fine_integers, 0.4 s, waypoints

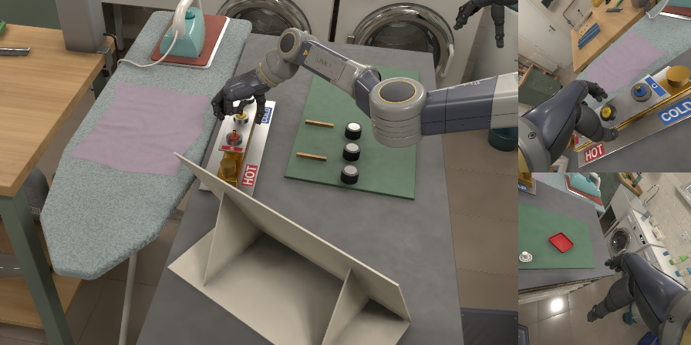R 467 -159 200, 0 0 -100, 100 0 0, 96, tips 15 -12 123, 21 106 124, 4 106 125, -13 107 122, -28 104 102. L 699 411 86, 3 3 -100, -78 -62 -4, 68, tips 15 -5 124, 24 -88 126, 6 -89 125, -9 -40 66, -21 -39 59. Base. Camera -121 1122 893, 54 -51 -67, -67 -74 3
46705,-15919,20026,-22212,-22204,32,9600,1496,-1203,12307,2111,10564,12424,395,10632,12533,-1254,10667,12163,-2815,10435,10223,69867,41112,8583,-27951,13536,-247,6821,1499,-527,12438,2401,-8832,12574,640,-8863,12549,-950,-4044,6610,-2100,-3877,5941,0,0,0

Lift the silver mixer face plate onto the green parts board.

46671,-15882,20062,-22213,-22209,18,9600,1492,-1200,12307,2113,10562,12425,393,10631,12533,-1256,10666,12164,-2816,10434,10224,69873,41046,7529,-27930,13514,-267,6823,1508,-616,12438,2398,-8848,12574,637,-8878,12551,-956,-4017,6563,-2078,-3870,5945,8,-6,-1
